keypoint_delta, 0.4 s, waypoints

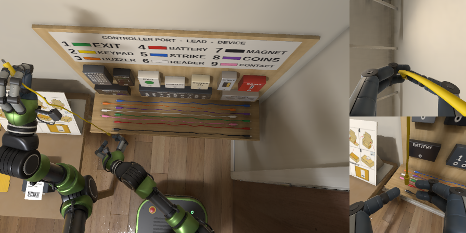R -294 1089 148, -28 50 82, 92 -9 37, 27, tips 0 -23 129, 12 22 130, -12 22 130. L -322 464 204, 27 -82 50, -3 52 85, 0, tips 0 7 126, 12 -4 129, -12 -12 131. Base. Camera 1268, -2 98 22, 100 2 0

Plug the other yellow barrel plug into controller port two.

R487501525505497504497497500t500501500i500499500m500499500 L500500500t500489493i500507495m500513492 B500500500
